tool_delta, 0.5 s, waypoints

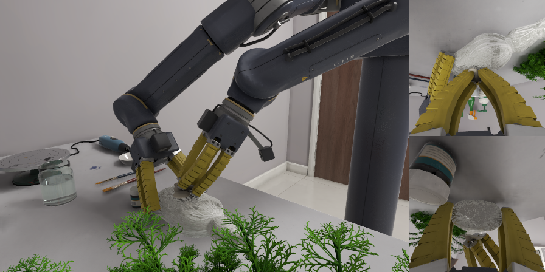R -61 256 466, 41 77 -49, 77 0 64, 91. L -38 206 441, -56 82 -8, 14 0 -99, 5. Camera 281, -1 24 97, 100 3 0

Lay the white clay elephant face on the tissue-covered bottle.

R500500500500500500494 L503499505499500500495
